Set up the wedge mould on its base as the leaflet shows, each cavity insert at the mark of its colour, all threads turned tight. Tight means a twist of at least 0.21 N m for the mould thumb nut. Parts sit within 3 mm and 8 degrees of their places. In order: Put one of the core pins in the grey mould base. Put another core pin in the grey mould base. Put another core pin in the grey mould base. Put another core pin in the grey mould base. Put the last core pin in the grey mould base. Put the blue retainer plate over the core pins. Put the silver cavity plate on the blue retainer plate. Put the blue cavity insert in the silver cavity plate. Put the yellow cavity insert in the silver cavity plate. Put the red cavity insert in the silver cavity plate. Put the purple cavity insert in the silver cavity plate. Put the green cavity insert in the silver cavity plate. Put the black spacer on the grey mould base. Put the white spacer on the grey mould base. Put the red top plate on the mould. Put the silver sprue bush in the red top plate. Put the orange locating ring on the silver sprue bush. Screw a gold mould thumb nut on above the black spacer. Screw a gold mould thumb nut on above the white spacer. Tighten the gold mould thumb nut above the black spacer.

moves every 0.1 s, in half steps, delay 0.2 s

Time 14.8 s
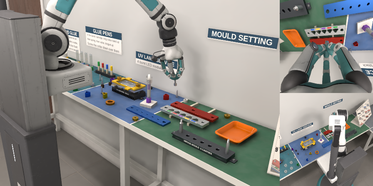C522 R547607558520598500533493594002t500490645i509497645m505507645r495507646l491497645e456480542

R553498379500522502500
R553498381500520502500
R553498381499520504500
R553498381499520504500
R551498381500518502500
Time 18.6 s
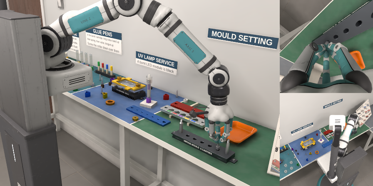C522 R580644487510599495573496569001t500490646i509497645m505506645r495506646l491497645e495520512

hold
R498500500
R498502502
R498504502
R498506502
R498508500
R498508500
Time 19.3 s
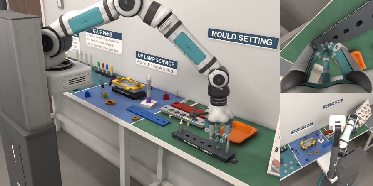C522 R580646487510599495573496569001t500490646i509497646m505506645r495506646l491497645e496521512

R498508500
R498508500
R498508500
R498498500
R496496499
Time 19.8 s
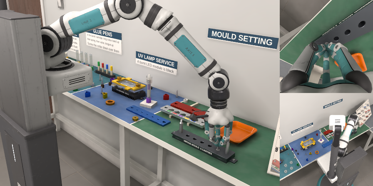C522 R581648487510599495573496569001t500490645i509497645m505506645r495506646l491497645e497523512

hold
hold
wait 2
Rt500509495i488503493m493490493r508490492l511504493
Rt500504498i494502497m496495497r504495497l505502497
Rt500499500i500501500m500499500r500499500l500499500
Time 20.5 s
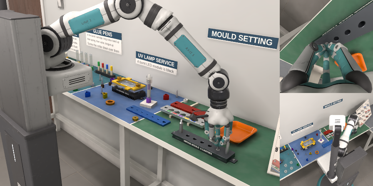C522 R581648487510599495573496569001t500490646i509497645m505506645r495507646l491497645e497523511

Ri501500500m500501500r499500500l499500500
Rm500501499r500500499
Rt500500499i501500499m501501499r500501499l499500499
Rt500499499m501501499r499501499
Rt500494500i505498500m504505500r496505500l495498500
Rt500490501i510497501m505507501r494509501l492497501
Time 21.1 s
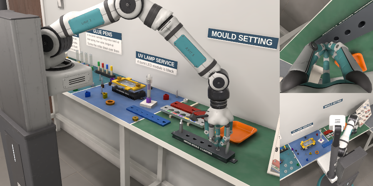C522 R580648487510599495573496569006t500488646i511496646m506508646r494508646l489496645e497523511

Rt500493501i508498501m505507501r495507501l493498501
Ri505499501l495499501
hold
hold
R498488500l498500500
